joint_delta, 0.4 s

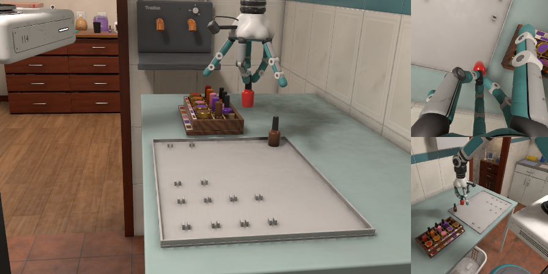R joints -22 38 96 -1 46 -41, 590 210 186, 1 -1 -100, 45 89 0, 10, tips 0 -13 146, 100 -32 140, 8 11 147, -7 10 146, -100 -32 140. Torso joints 858. Base. Camera 569 -847 394, -7 94 -33, 100 9 3

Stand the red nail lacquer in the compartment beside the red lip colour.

R404525455504521593490t500511494i501500499m495492495r504493496l499500499 B500500500
